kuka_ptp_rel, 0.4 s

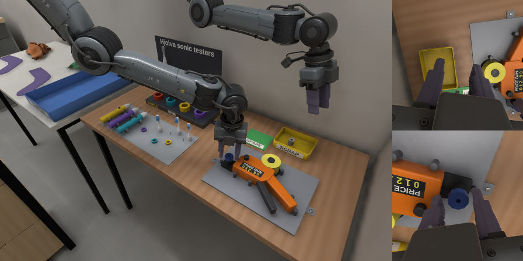R joints 20 -10 -30 51 -5 -73 102, 464 5 68, 0 0 -100, -92 -40 0, 40. L joints 28 -4 -3 66 -3 -76 -12, 652 173 229, 30 -7 -95, -32 -95 -3, 36. Torso joints 672. Base. Camera 707 -459 606, -48 59 -64, 80 60 -4

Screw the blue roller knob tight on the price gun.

R: PTP_REL {A1 -9.97, A2 5.20, A3 -0.43, A4 24.53, A5 -0.11, A6 -7.66, A7 -0.35}
R: GRIP(50.2)
L: PTP_REL {A1 -0.13, A2 -0.02, A3 -0.03, A4 0.13, A5 0.01, A6 -0.03, A7 0.02}
